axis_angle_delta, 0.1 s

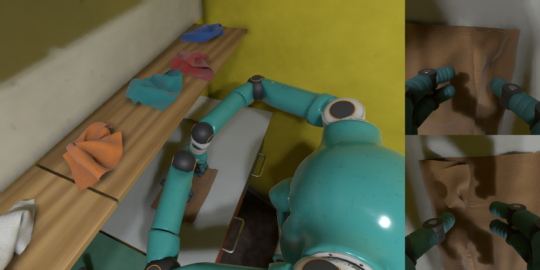R 512 -94 874, 28 1 -96, -96 0 -28, 38, tips 0 -28 146, 12 27 147, -12 27 147. L 513 35 875, 29 0 -96, 96 0 29, 38, tips 0 28 145, 12 -27 146, -12 -27 146. Base. Camera 173 393 1659, 34 -61 -71, -91 -42 -7

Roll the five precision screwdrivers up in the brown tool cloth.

right position: -1.7 -0.5 -0.2; rotation: 0.03 1.00 0.00 4.3; gripper: 4.3; thumb: 0.0 -0.3 0.0; index: 0.0 0.3 0.0; middle: 0.0 0.3 0.0
left position: -1.5 0.5 -0.2; rotation: -0.03 1.00 0.00 4.7; gripper: 4.3; thumb: 0.0 0.2 0.0; index: 0.0 -0.3 0.0; middle: 0.0 -0.3 0.0
base: 0.0 0.0 0.0
